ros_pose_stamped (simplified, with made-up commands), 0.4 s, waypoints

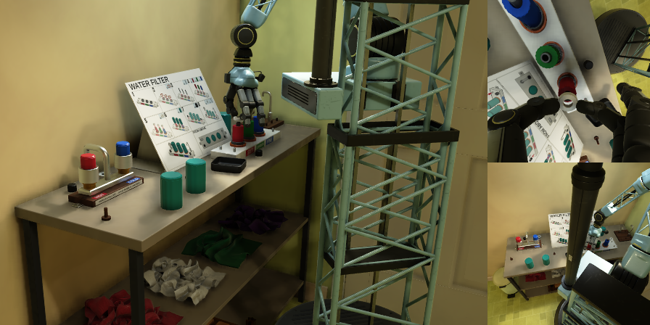R 405 305 982, -6 5 -100, -94 -35 4, 26, tips 0 -27 158, 30 95 176, 0 22 160, -30 95 176. Camera -1373 762 1400, 92 -25 -30, -25 -97 3
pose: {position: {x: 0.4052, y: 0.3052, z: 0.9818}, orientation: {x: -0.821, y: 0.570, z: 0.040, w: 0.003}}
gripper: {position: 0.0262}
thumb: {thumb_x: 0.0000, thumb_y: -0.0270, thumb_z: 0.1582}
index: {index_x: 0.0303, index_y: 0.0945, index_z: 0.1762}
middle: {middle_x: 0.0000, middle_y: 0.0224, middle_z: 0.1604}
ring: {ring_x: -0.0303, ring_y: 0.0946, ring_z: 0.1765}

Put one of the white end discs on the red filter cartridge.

pose: {position: {x: 0.4055, y: 0.3047, z: 0.9799}, orientation: {x: -0.821, y: 0.570, z: 0.037, w: 0.003}}
gripper: {position: 0.0112}
thumb: {thumb_x: 0.0000, thumb_y: -0.0211, thumb_z: 0.1557}
index: {index_x: 0.0303, index_y: 0.0942, index_z: 0.1763}
middle: {middle_x: 0.0000, middle_y: 0.0127, middle_z: 0.1560}
ring: {ring_x: -0.0303, ring_y: 0.0952, ring_z: 0.1756}
